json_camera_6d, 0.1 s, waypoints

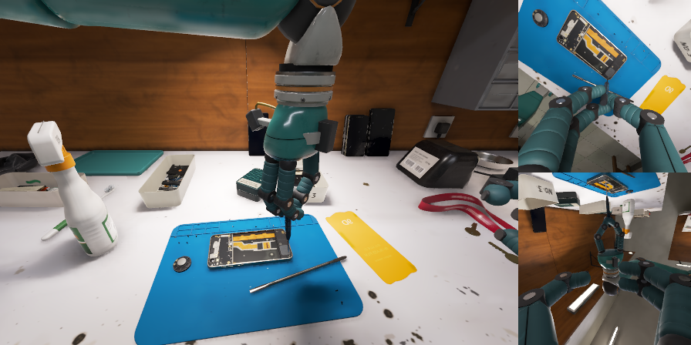R 220 34 180, -87 -23 43, -49 42 -76, 33, tips 0 -26 130, 12 25 131, -12 24 131. L 46 52 277, 0 88 48, 74 -33 59, 0, tips 0 9 145, 12 -7 147, -12 4 143. Base. Head -1 29. Camera 1047, 0 -88 -48
{"right": {"position": [0.220, 0.034, 0.180], "rotation": [0.004, 0.877, 0.481, -0.490, 0.421, -0.763], "gripper": 0.033, "thumb": [0.000, -0.026, 0.130], "index": [0.012, 0.025, 0.131], "middle": [-0.012, 0.024, 0.131]}, "left": {"position": [0.046, 0.052, 0.277], "rotation": [-0.676, -0.355, 0.646, 0.737, -0.326, 0.592], "gripper": 0.000, "thumb": [0.000, 0.009, 0.145], "index": [0.012, -0.007, 0.147], "middle": [-0.012, 0.004, 0.143]}, "base": [0.000, 0.000, 0.000], "head": [-0.010, 0.498]}

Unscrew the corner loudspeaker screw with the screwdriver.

{"right": {"position": [0.220, 0.034, 0.180], "rotation": [0.004, 0.877, 0.481, -0.490, 0.421, -0.763], "gripper": 0.034, "thumb": [0.000, -0.026, 0.130], "index": [0.012, 0.025, 0.131], "middle": [-0.012, 0.025, 0.131]}, "left": {"position": [0.042, 0.050, 0.281], "rotation": [-0.044, -0.481, 0.876, 0.999, -0.024, 0.037], "gripper": 0.000, "thumb": [0.000, -0.002, 0.140], "index": [0.012, 0.010, 0.139], "middle": [-0.012, 0.006, 0.142]}, "base": [0.001, 0.001, -0.001], "head": [-0.010, 0.487]}
